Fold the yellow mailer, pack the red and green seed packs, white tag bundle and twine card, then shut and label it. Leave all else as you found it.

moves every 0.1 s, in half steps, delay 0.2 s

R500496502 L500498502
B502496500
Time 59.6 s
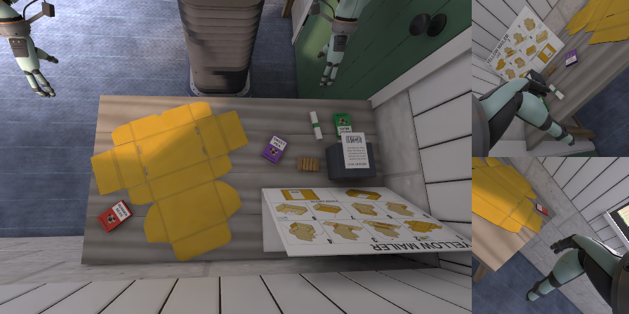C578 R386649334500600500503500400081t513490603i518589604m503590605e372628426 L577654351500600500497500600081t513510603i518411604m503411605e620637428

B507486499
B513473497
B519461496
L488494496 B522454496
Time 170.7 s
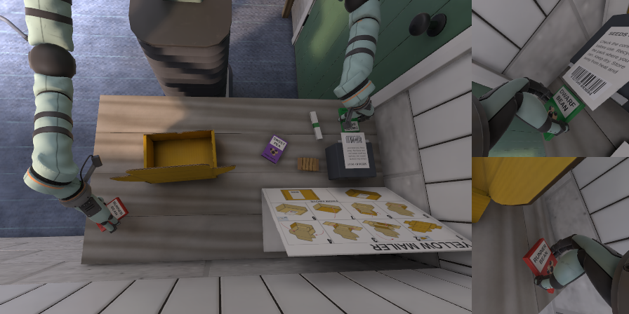C578 R423670243486598489561500421050t513511604i517574606m503574605e396634335 L606669317499600500400499494050t513495605i518432605m504432605e591633391

Le422580475
Le424564471
Le426552468
L498496502e430542466
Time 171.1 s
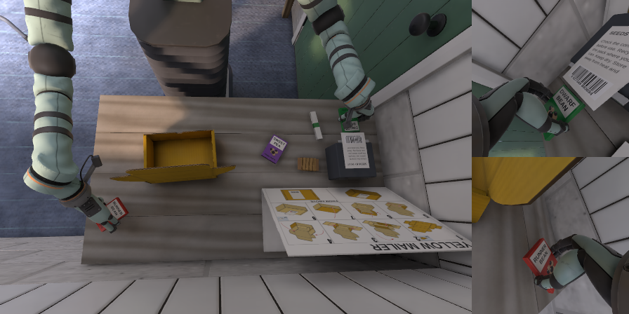C578 R423670243486598489561500421050t513511604i517574606m503574605e396634335 L606669317499600500400499494050t513495605i518432605m504432605e575651387

Le432534464
Le434526462
L484486507e434520466
L457466523
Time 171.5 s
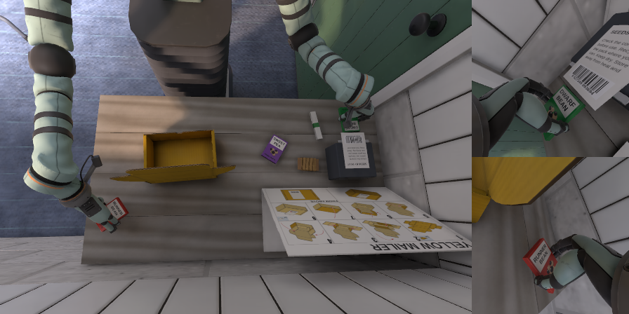C578 R423670243486598489561500421050t513511604i517574606m503574605e396634335 L606670318499600500400499494050t513495605i518432605m504432605e559659380

L431460524
L414470501
L405482480
L400488470e428500466
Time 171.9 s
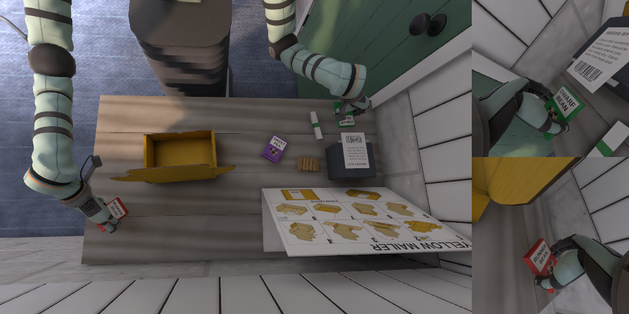C578 R423670243486598489561500421050t513511604i517574606m503574605e396634335 L595664321500600499400500494050t513495605i518432605m504432605e543663375

L400488468e430496468
L402488470e428492470
L404488472500504500500e441492480
L410488473500516500500e465494492
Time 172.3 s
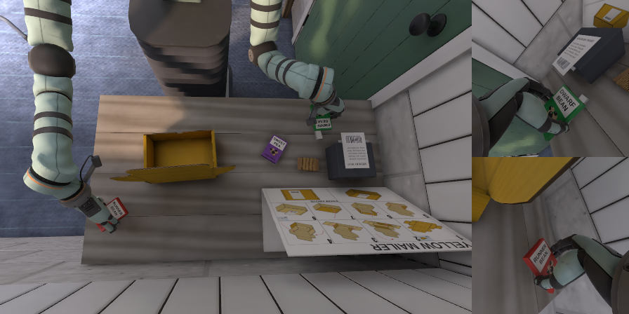C578 R423670243486598490561500421050t513511604i517574606m503574605e396634335 L573662315500600500400500494050t513495605i518432605m504432605e527663369

L416490475500526502500e484498501
L420492475500532502500e490500503
L420492477500536502500e488500501
L420492477500536502500e488498499
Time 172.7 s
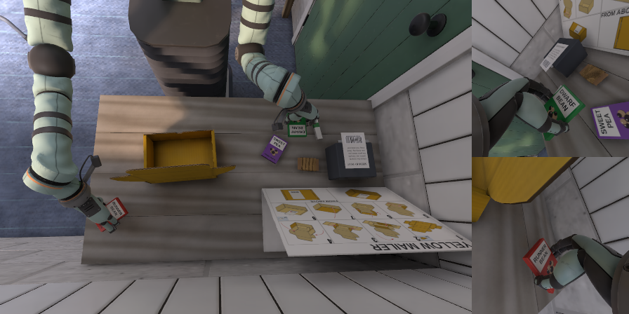C578 R423670243486598489561500421050t513511604i517574606m503574605e396634335 L554660309500600500400500508050t513495605i518432605m504432605e522662369

L420492475500536502500e492498496
L420492477500536502500e496496492
L420492477500536502500e497496490
Rt499519497m501489498 L420490477500536502500e501494484
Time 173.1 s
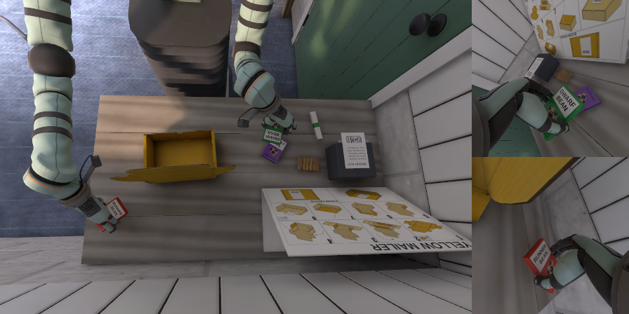C578 R423670243486598489561500421050t513511604i517574606m503574605e396634335 L534659302501600500407500538050t513495605i518432605m504432605e519662369

L420490477500538502500
L420492477500536502500
L420490477498536502500
L420492477498536502500
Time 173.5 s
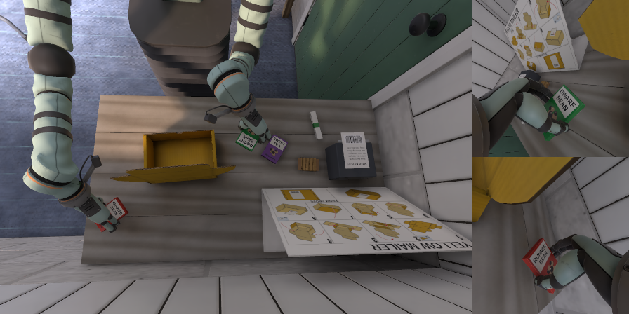C578 R423670243486598489561500421050t512511604i517574606m504574605e396634335 L518658297501600501419500559050t513495605i518432605m504432605e518660365

L423492479500536502500e514484467
Rt502520497m500490499 L421494481500538502500
L421498481500538502500e522478461
L419500485500536502500e523474456
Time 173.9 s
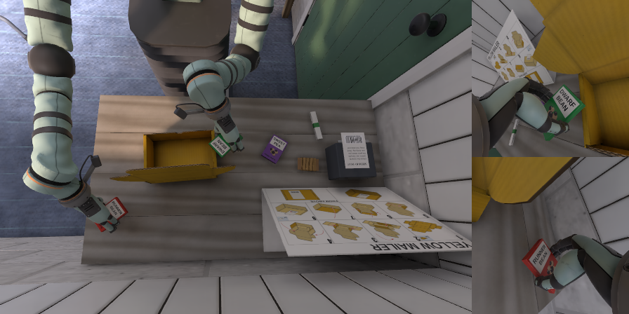C578 R423670243486598489561500421050t511511604i518574606m504574605e396634335 L500657292501600500438500579050t513495605i518432605m504432605e519657359

L419504487500536502500
L421508487500536502500
L427520490500536504500
L443542491500536504500
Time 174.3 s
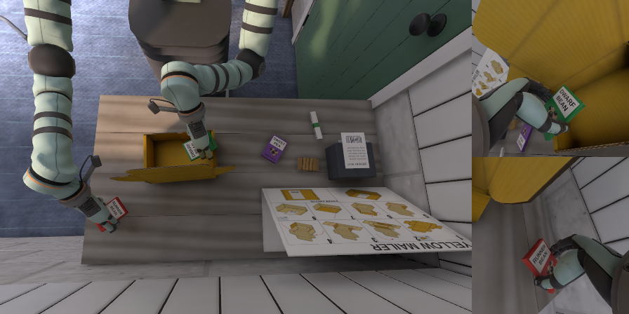C578 R423670243486598489561500421050t512511604i518574606m504574605e396634335 L481658288502600500462500593050t513495605i518432605m504432605e522651350

L464564494500532502500e549478477
L486580495500522502500e546490491
L500576498500512504500e529506508
L502552500e515510511
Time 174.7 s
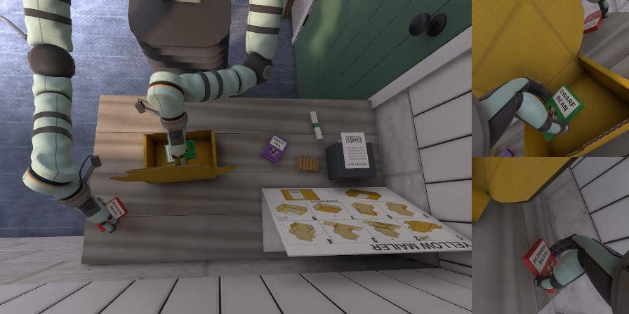C578 R423670243486598489561500421050t512511604i518574606m504574605e396634335 L470670286502600500486500599050t513495605i518432605m504432605e529647346

L502526502498502502500t500488500i500508500m500504500
Lt500499500i500501500m500501500
Lt500501500i500499500m500499500
Lt500501500i500498500m500499500
